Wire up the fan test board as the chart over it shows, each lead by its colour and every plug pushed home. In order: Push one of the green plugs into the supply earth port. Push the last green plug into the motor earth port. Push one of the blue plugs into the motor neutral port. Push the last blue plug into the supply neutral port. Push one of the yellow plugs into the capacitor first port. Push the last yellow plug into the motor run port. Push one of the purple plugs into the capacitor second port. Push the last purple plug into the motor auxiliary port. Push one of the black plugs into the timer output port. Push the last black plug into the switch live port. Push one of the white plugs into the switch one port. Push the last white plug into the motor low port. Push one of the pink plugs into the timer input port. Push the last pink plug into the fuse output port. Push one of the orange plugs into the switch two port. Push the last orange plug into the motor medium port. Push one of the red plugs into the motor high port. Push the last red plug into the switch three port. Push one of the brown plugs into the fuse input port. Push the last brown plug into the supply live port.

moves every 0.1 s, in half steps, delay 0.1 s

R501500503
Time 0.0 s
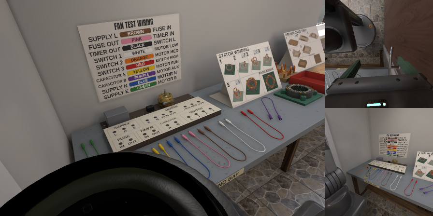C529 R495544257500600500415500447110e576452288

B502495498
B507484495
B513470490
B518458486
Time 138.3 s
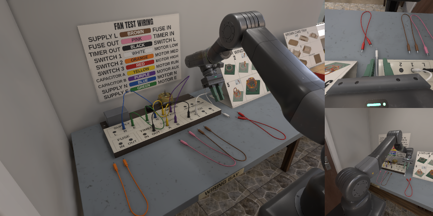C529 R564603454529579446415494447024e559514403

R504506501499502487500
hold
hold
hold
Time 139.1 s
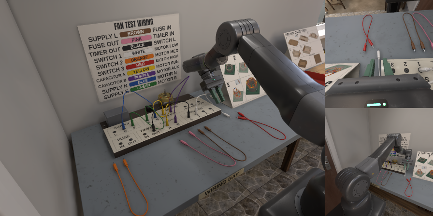C529 R565606454534576444414500448024e557519405

R524546461
R521546464
R514540473
R508526486
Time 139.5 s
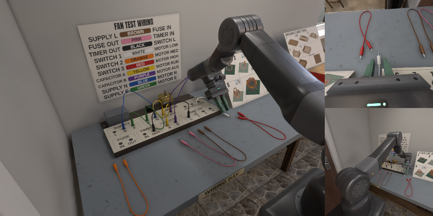C529 R570615447533576445414500448024e559516404

R504516493
R501506496
hold
R499502498500500500476
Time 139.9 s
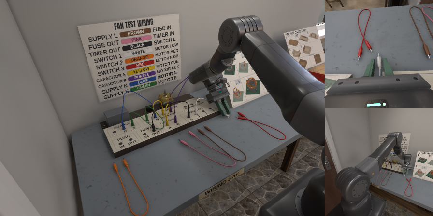C529 R571618445533577445414500448024e559517405

hold
hold
hold
R500502500
hold
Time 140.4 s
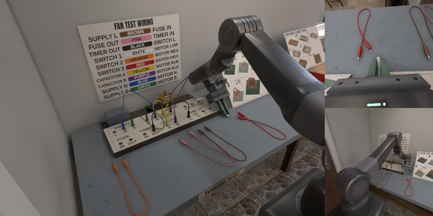C529 R570618445533577445415499448011e559517405

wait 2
R499482502
R499458504
R496426507503500503500
R491404510507498512500
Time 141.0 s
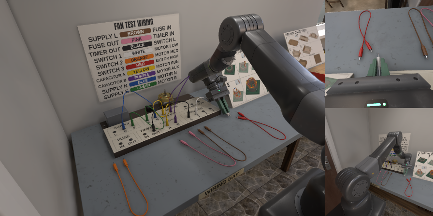C529 R570613446533577445414499448011e560512403

R481398517516494532500
R470404527525490553500
R460412537536484571500
R454422543545480582500
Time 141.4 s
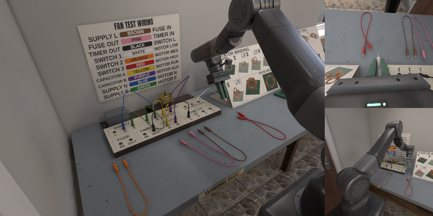C529 R565592451511590458420483442011e568493392

R449436546557480585500
R445450547564482583500
R442472552570486574500
R440496558574494563500
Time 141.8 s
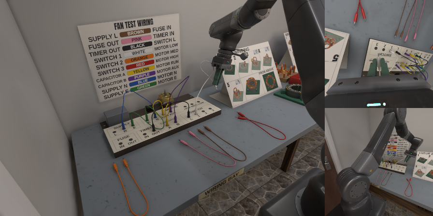C529 R555581460465593490443470424011e577481383

R441526560567502544500
R448550558557510527500
R463570542540510513500
R481578524521506506500
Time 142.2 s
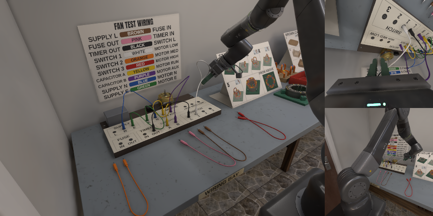C529 R543585472436571530450492413011e581481384

R491572508508504502500
R496560501
R499540498502500499500
R501526496
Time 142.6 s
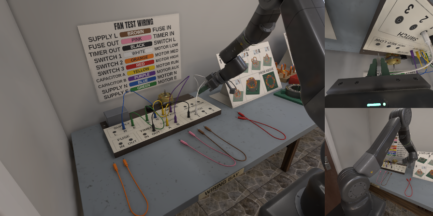C529 R540600476435566539447499415011e580489391

R501510496500500500500
hold
R499500498
hold
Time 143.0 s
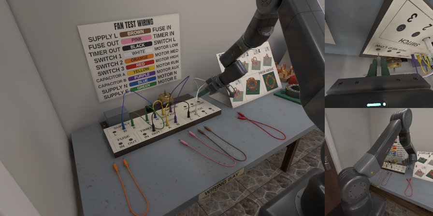C529 R541603476436566539448500415011e580491393

hold
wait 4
R501506498
R501514496501500502500
R501518496
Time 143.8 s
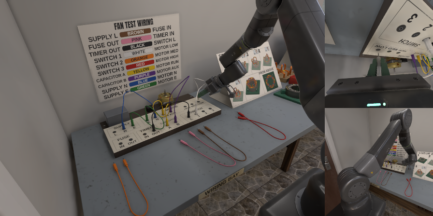C529 R541605476435566539448500415011e580492394

R501516498
R501516498
R501518498
R498522499499500498500
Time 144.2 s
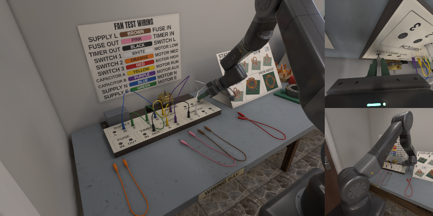C529 R541608476435564540448500415011e580494396

R498522499497500495500
hold
hold
R499512498499500498500
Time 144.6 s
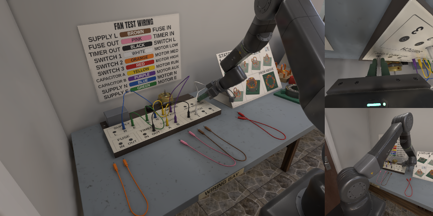C529 R541609476435564540448500415011e580495397

R501506496
R501504496498500499500
hold
hold
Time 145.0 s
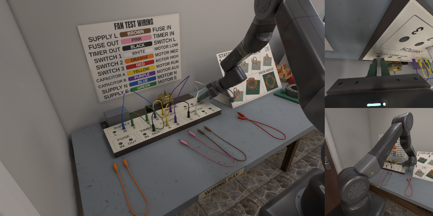C529 R541609476434564540448499415011e580495396

R501504496499500498510
R501504496499500498506
hold
hold
R499498498499500496500
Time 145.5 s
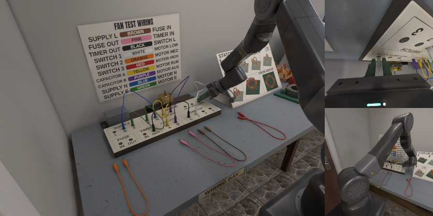C529 R541610476434564539448499415021e581495397

R499492498495500488500
R499486498492500483500
R499488498493500488500
hold
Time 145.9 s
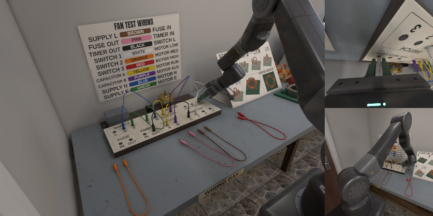C529 R541609476439570537448500414017e578493395

hold
R500498500500500500483
hold
hold
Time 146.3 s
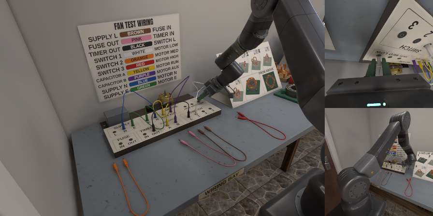C529 R541608476440572536448500414017e577493394

hold
hold
hold
R499504498
R499508498
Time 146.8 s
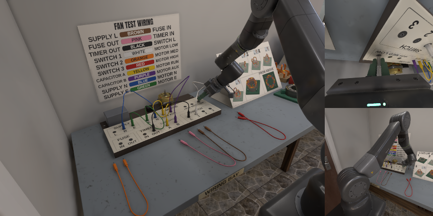C529 R541608476440572536448499414011e577493394

R498516499499500498500
R496524499
R496524499499500496500
R498520499
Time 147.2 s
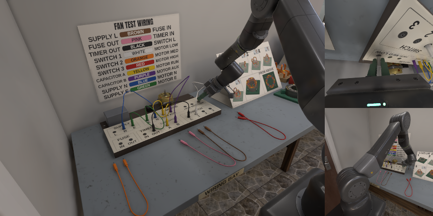C529 R540609476440572536448500414011e577494395

R501512498499500498500
R501504496
R503502497
hold
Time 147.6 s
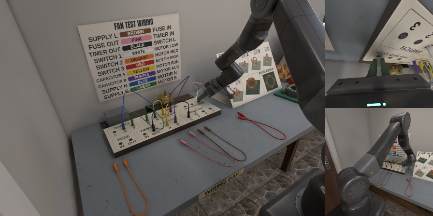C529 R540609476440572536448500414011e577494395

R501502496500500500500
hold
hold
R501506498499506498500
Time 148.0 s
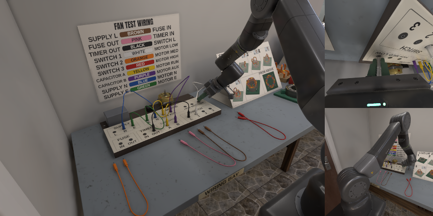C529 R540609476440571536448500414011e577494395

R498508499497512495500
R498512499497516495500
R498514499499518498500
R498516499498518499500
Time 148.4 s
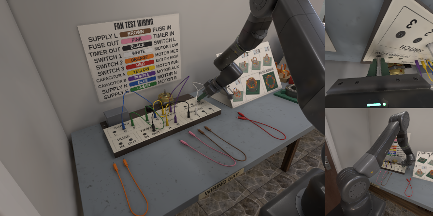C529 R540609476444572540442500418011e576493394

R498520499499512498500
R498520499497498497500
R498520499497486497500
R500520500497478497500
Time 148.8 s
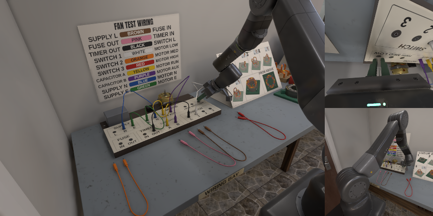C529 R540609476446572544437500423011e575492393

R500520500499478496500
R501514498499486498500
R501508498
R501506498499500498500
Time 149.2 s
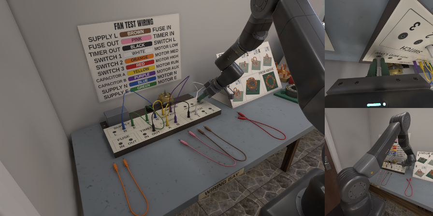C529 R540609476440571536448499414011e577494395

hold
R501506498501500498500
hold
hold
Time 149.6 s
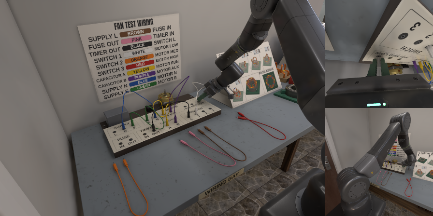C529 R540609476440571536448500414011e577494395

R501496498
R501486498
R501472498
R501464498
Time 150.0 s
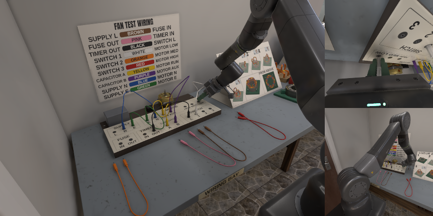C529 R540608476441572536448500414011e577493395

R501476496
R499492498
hold
hold
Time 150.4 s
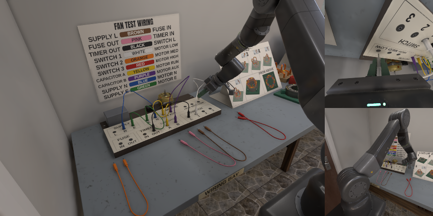C529 R541604476441572536448500414011e577491392

hold
R501498496
hold
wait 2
R499506498501500502500
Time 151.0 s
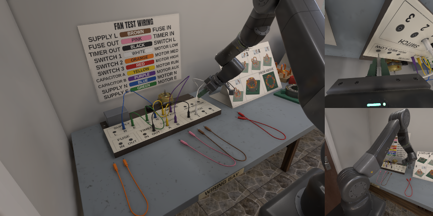C529 R541604476440572536448500414011e577491392

R499514498503500503500
R501520498
R501518498
R499516498
